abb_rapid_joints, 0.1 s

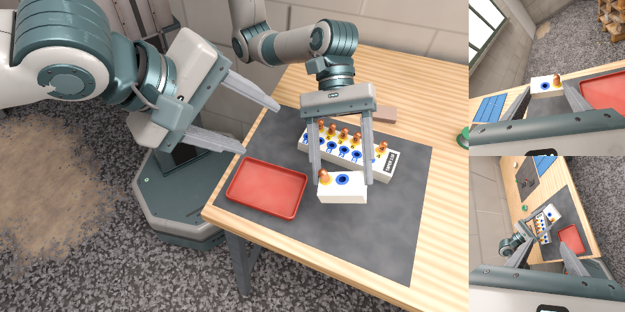R joints 82 40 -87 112 -85 50 68, 565 -10 1113, 4 66 -75, 2 -75 -66, 70. L joints 8 1 -1 116 25 -74 127, 644 131 950, 71 -40 -57, -68 -62 -40, 80. Torso joints 843. Camera 826 -166 1451, -54 25 -80, 51 86 -7
T_ROB_R: MoveAbsJ [82.1,40.1,-87.4,112.5,-84.8,50.0,67.5], vmax, fine, tool0;
T_ROB_R: g_MoveTo 69.8;
T_ROB_L: MoveAbsJ [7.7,0.5,-1.0,116.5,24.6,-73.9,126.7], vmax, fine, tool0;
T_ROB_L: g_MoveTo 79.7;
Set_torso [843.5];

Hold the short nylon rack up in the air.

T_ROB_R: MoveAbsJ [80.6,37.6,-88.4,111.1,-87.4,48.5,68.7], vmax, fine, tool0;
T_ROB_R: g_MoveTo 62.5;
T_ROB_L: MoveAbsJ [5.2,3.0,-5.4,122.8,19.9,-72.7,121.8], vmax, fine, tool0;
T_ROB_L: g_MoveTo 69.7;
